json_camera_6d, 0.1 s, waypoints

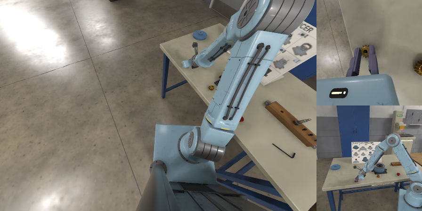R 208 -301 743, -28 -23 93, 91 -36 18, 19. Camera 1428, 0 -43 -90
{"arm": {"position": [0.208, -0.301, 0.743], "rotation": [-0.299, -0.902, -0.313, 0.914, -0.365, 0.179], "gripper": 0.019}}

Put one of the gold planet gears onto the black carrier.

{"arm": {"position": [0.208, -0.307, 0.724], "rotation": [-0.289, -0.904, -0.315, 0.919, -0.354, 0.172], "gripper": 0.000}}
